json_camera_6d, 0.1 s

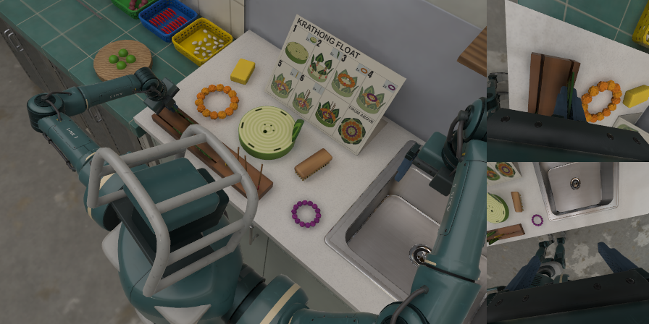R 330 56 725, 0 51 86, 75 57 -34, 110. L -244 -190 1434, 23 27 94, 64 -76 6, 5. Base. Camera 2109, 0 -51 -86
{"right": {"position": [0.330, 0.056, 0.725], "rotation": [0.661, -0.646, 0.382, 0.750, 0.567, -0.339], "gripper": 0.110}, "left": {"position": [-0.244, -0.190, 1.434], "rotation": [-0.730, -0.587, 0.349, 0.643, -0.764, 0.060], "gripper": 0.005}, "base": [0.000, 0.000, 0.000]}

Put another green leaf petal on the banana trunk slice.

{"right": {"position": [0.329, 0.057, 0.724], "rotation": [0.661, -0.647, 0.381, 0.751, 0.567, -0.339], "gripper": 0.110}, "left": {"position": [-0.244, -0.204, 1.409], "rotation": [-0.730, -0.587, 0.349, 0.643, -0.764, 0.059], "gripper": 0.000}, "base": [0.000, 0.000, 0.000]}
